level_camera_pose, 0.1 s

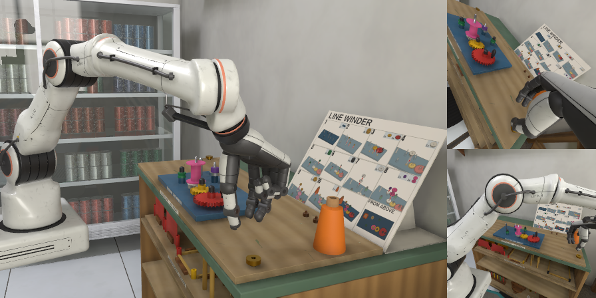R 50 286 757, 0 100 1, 64 0 77, 42, tips 21 33 177, 33 96 178, 9 96 178, -14 57 94, -30 55 85. Base. Camera 389, 0 20 98, 100 -2 0
R513571439500600501564500577042t500500500i500500500m500500500r500500500l500500500 B500500500

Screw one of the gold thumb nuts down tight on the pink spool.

R515577432500600500557500582037t500503500r500499499
